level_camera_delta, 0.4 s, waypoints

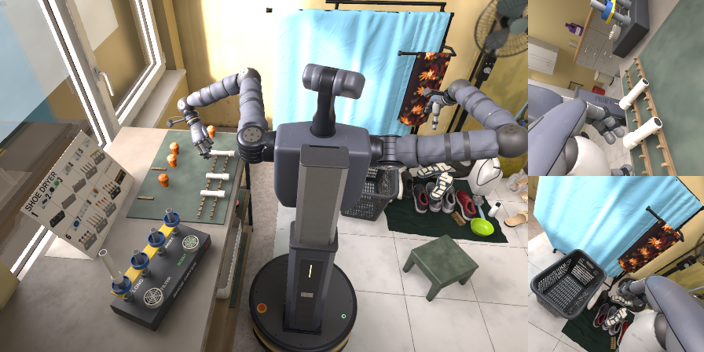R 670 852 1206, 0 100 0, 11 0 99, 96, tips 15 -12 123, 21 106 124, 4 106 125, -13 107 122, -28 104 102. L -256 1002 1179, 46 88 -8, -11 15 98, 34, tips 15 -22 124, 24 -71 125, 6 -71 125, -10 -40 66, -21 -39 60. Base. Camera 1113, -1 70 72, 100 1 0

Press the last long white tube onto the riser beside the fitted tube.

R500500500 L543545596518524482501t500500500i499500500m500500500r500500500l499500499 B500500500
